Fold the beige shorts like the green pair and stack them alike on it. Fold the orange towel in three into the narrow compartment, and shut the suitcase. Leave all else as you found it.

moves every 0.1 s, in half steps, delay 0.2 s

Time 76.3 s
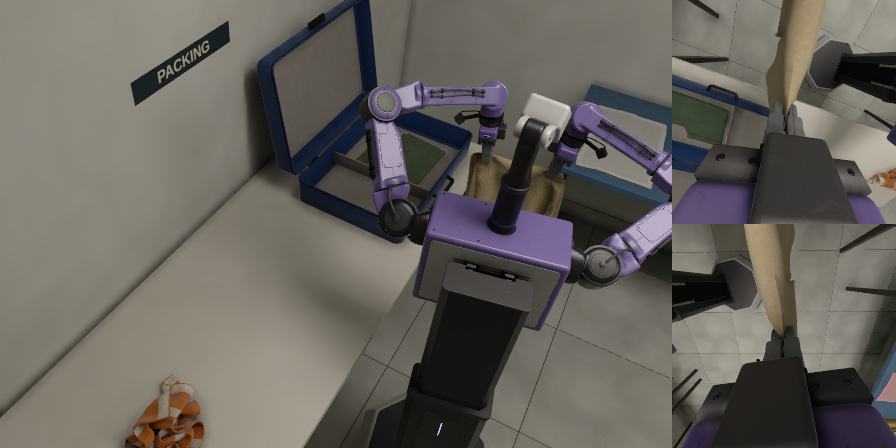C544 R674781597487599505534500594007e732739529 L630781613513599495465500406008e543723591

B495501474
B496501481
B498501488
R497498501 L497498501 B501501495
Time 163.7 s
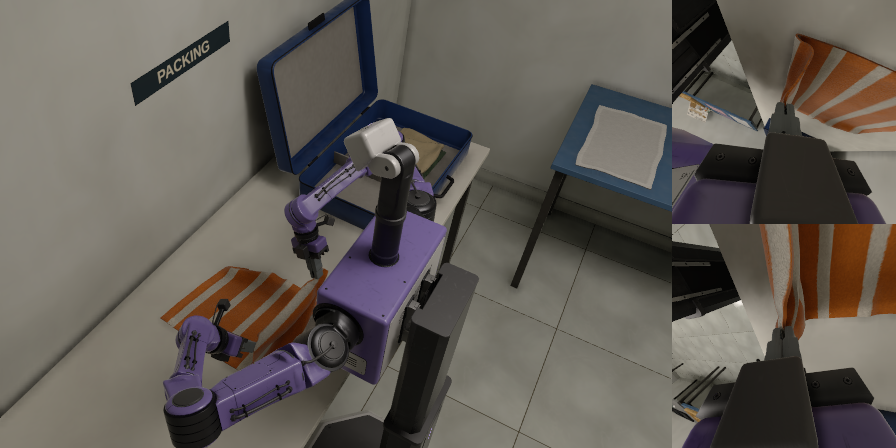C544 R507842545523594474421534552005e556774613 L465841483552576539419529552002e451760390

R516496490
L505500498
hold
hold
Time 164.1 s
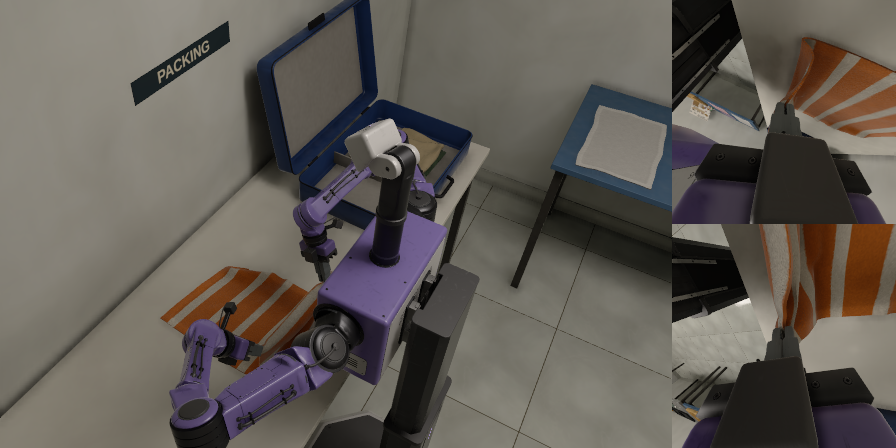C544 R512841542524594474421534552005e558773614 L470840480554575538420531551002e454762385

hold
hold
hold
hold
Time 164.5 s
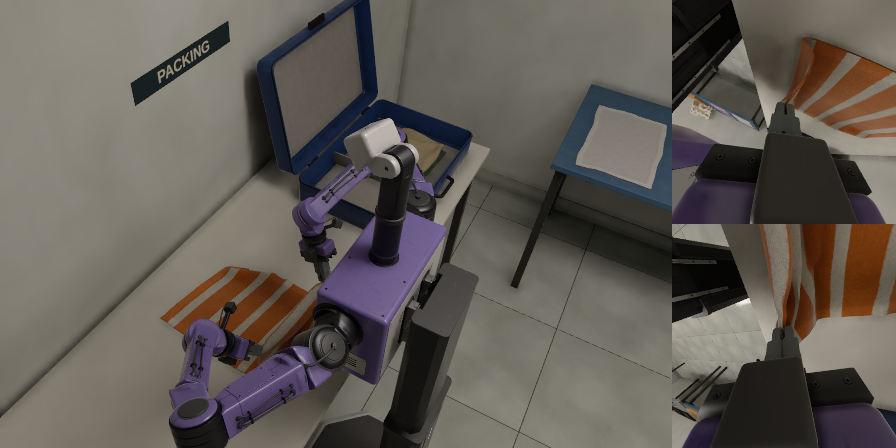C544 R512841542524594474421534552005e558773614 L470840480554575538420531552002e454762385

hold
hold
hold
hold
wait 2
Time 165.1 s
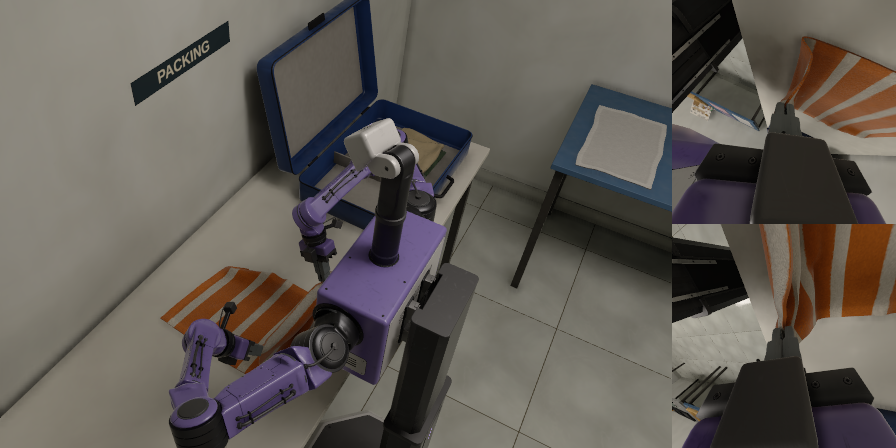C544 R512841542524594474421534552005e558774614 L470840480554575538420531552002e454762385

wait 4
R491520505495500491500 L490512507
R482538509491500482500 L479526512501502503500
R474554514485500475500 L471538520
R470558517483498474500 L466540521
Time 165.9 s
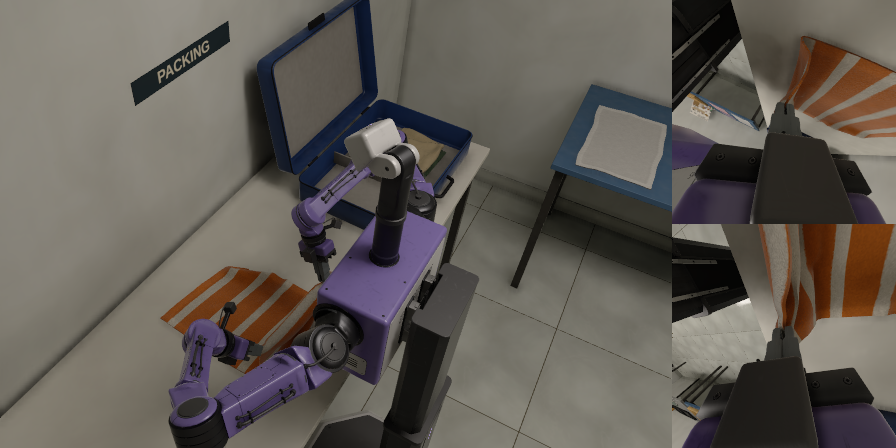C544 R511843543528592472423539551005e556775613 L469842481554575538420531552002e453761388

R470558517483498474500 L467538522501500503500
R473556516485498475500e451536482 L469538519503500504500
R474554514486500474500e450538479 L472538518
R472554513486500474500e448542474 L471538520503500504500
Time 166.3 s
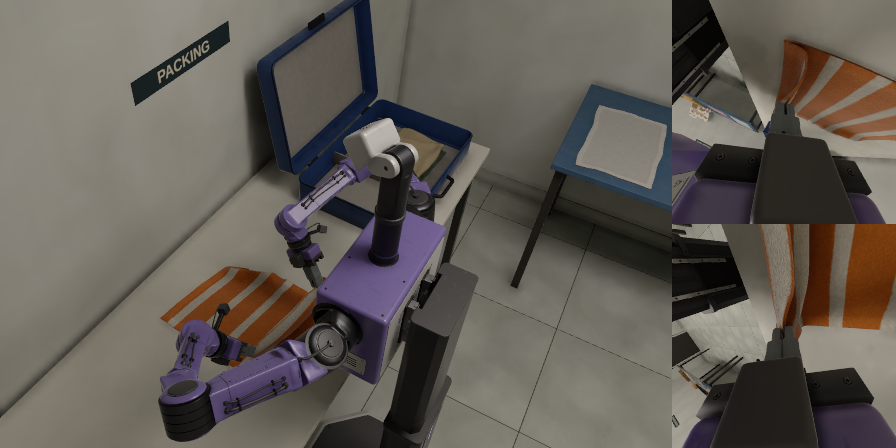C544 R505853546542583464430555545005e548780611 L463849485553576538420529553002e447760395

R471554515484500473500e444540469 L468538521
R470556517484498473500e444546463 L468538521
R470556517486498474490e444546458 L471540520501500503500
R472552513487498476500e442542455 L474536519
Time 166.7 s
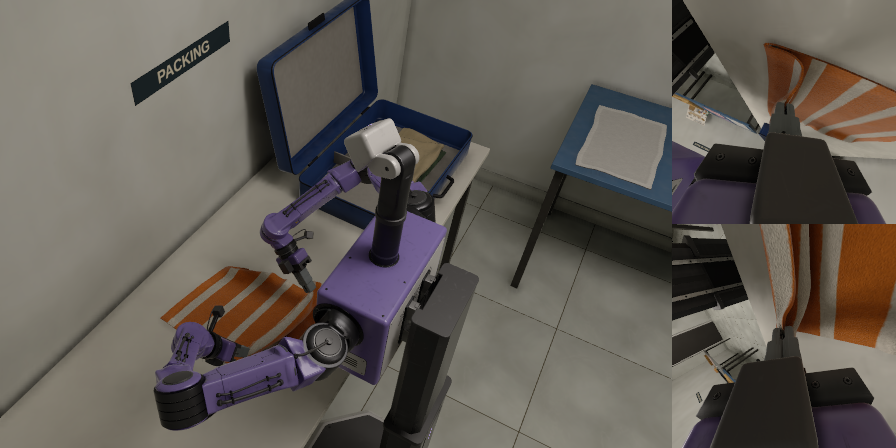C544 R501861548553573457439568540005e541785608 L459855488552576539420528553002e444762400

R481536509490500484500e460526468 L481526513
Re479512484
hold
hold
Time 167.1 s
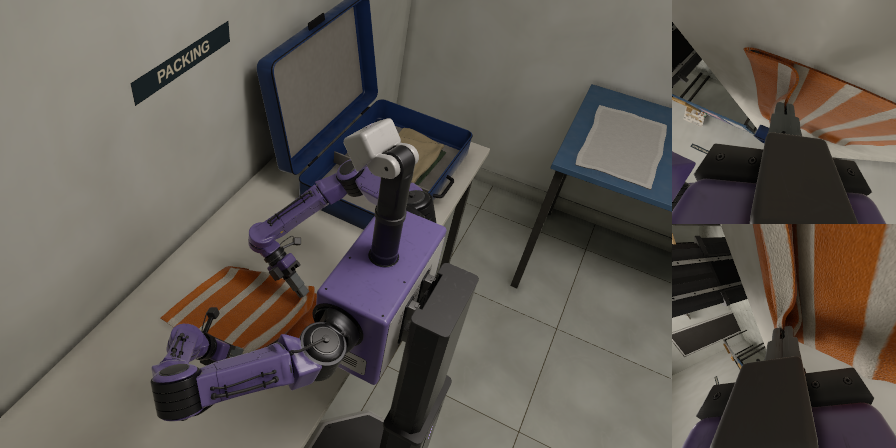C544 R497870550562562453448578534004e531792601 L454861491552576539420527553002e441765405

L503498499502500501500
hold
R499500502499500497500
hold
